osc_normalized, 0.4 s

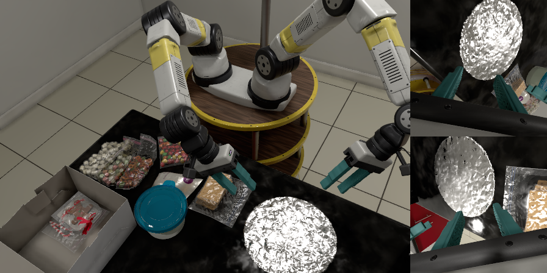R 595 296 118, -17 55 -82, 25 -78 -57, 54. L 467 509 117, 40 -41 -82, 57 -59 57, 59. Camera 1071 564 908, -54 -42 -73, -54 83 -8

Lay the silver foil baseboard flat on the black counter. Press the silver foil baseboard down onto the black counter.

[-0.190, -0.132, 0.206, 0.104, 0.038, 0.007, -0.80, -0.184, -0.140, 0.211, -0.073, -0.073, -0.008, -1.00]
